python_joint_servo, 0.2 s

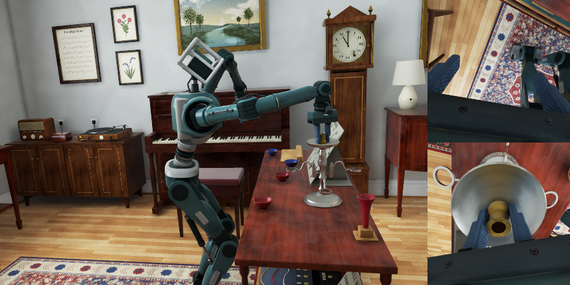R joints 106 54 -95 61 -86 101 -95, 536 -455 265, 0 0 -100, -98 -20 0, 30. L joints 153 -16 132 127 40 53 -72, 299 380 244, 0 -1 -100, -6 -100 1, 110. Torso joints 388. Base. Camera 50 -1879 592, 3 98 -21, 100 -4 -6
right.servo_j([1.846, 0.945, -1.665, 1.058, -1.493, 1.760, -1.660])
right.gripper.move(0.030)
left.servo_j([2.667, -0.284, 2.305, 2.225, 0.698, 0.918, -1.264])
left.gripper.move(0.110)
torso.move(0.388)
base.move(0.000, 0.000, 0.000)

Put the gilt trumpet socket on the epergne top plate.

right.servo_j([1.843, 0.943, -1.660, 1.054, -1.493, 1.763, -1.147])
right.gripper.move(0.001)
